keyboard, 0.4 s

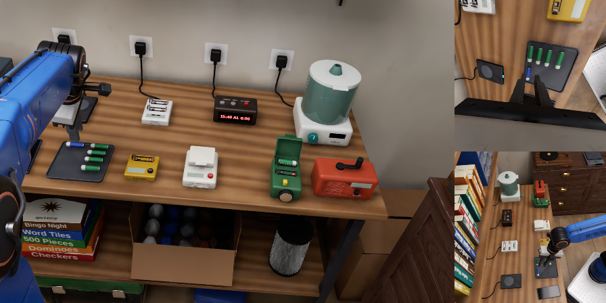R -345 704 841, -13 94 32, -4 31 -95, 22. Camera 789, 6 66 75, 100 -9 0

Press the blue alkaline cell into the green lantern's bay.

> a7 f18 w5 k1 e1 l6
